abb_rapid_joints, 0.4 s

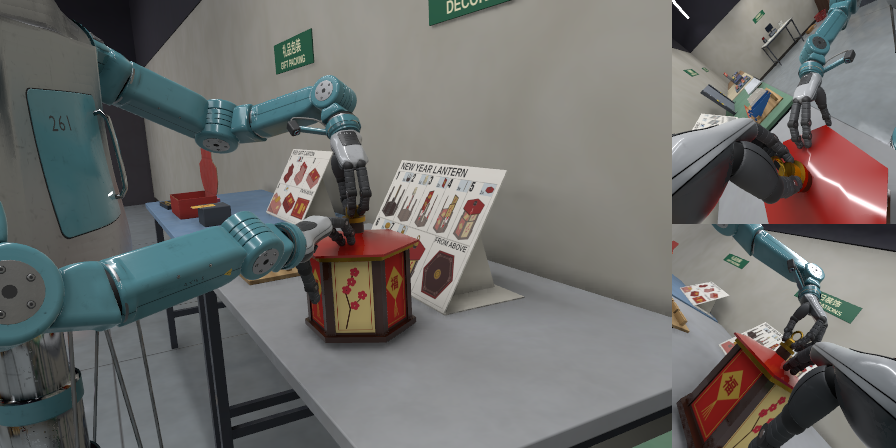R joints 20 11 -45 89 53 -21 -31, 455 85 148, 33 53 -78, 47 62 63, 96, tips 15 -12 123, 21 101 125, 4 106 126. L joints 55 39 -49 85 84 -73 -42, 501 181 227, 0 1 -100, -28 96 1, 19, tips 16 -29 124, 22 -62 125, 4 -64 125. Torso joints 458. Base. Camera 451 -769 385, 2 98 -19, 100 -4 -7
T_ROB_R: MoveAbsJ [20.3,11.1,-45.3,88.7,52.8,-21.3,-30.6], vmax, fine, tool0;
T_ROB_R: g_MoveTo 96.0;
T_ROB_R: Set_thumb [15.1,-12.3,123.0];
T_ROB_R: Set_index [21.2,101.5,125.1];
T_ROB_R: Set_middle [4.2,106.2,125.5];
T_ROB_L: MoveAbsJ [54.7,38.9,-49.0,85.1,84.1,-73.3,-42.4], vmax, fine, tool0;
T_ROB_L: g_MoveTo 18.7;
T_ROB_L: Set_thumb [16.4,-29.4,124.2];
T_ROB_L: Set_index [21.6,-62.2,125.1];
T_ROB_L: Set_middle [3.8,-64.1,125.1];
Set_torso [458.4];
Set_base [0.0,0.0,0.0];

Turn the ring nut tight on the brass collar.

T_ROB_R: MoveAbsJ [20.4,10.9,-45.3,88.1,52.3,-22.3,-30.4], vmax, fine, tool0;
T_ROB_R: g_MoveTo 86.0;
T_ROB_R: Set_thumb [15.0,-12.0,123.1];
T_ROB_R: Set_index [21.2,90.4,127.3];
T_ROB_R: Set_middle [4.3,106.3,125.5];
T_ROB_L: MoveAbsJ [67.9,23.0,-54.7,51.8,93.8,-100.3,-96.7], vmax, fine, tool0;
T_ROB_L: g_MoveTo 4.1;
T_ROB_L: Set_thumb [15.0,-34.9,123.2];
T_ROB_L: Set_index [21.1,-58.6,124.6];
T_ROB_L: Set_middle [4.2,-60.8,123.7];
